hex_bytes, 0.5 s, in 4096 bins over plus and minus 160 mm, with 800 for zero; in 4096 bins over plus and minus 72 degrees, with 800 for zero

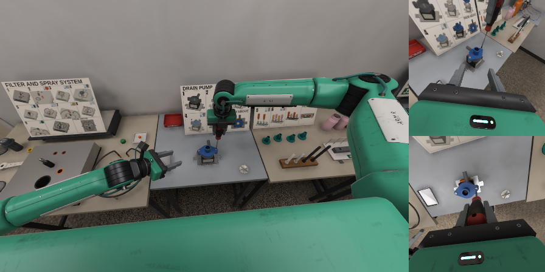R 66 519 415, -1 100 1, 100 1 5, 33. L -124 547 298, 67 50 54, 64 -1 -77, 55. Base. Head -5 53. Camera 1621, 0 80 60, 100 0 0

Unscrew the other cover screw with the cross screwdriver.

7FF7EF7FF7F9807C0DFFF8008008008008008007F7800800800800800
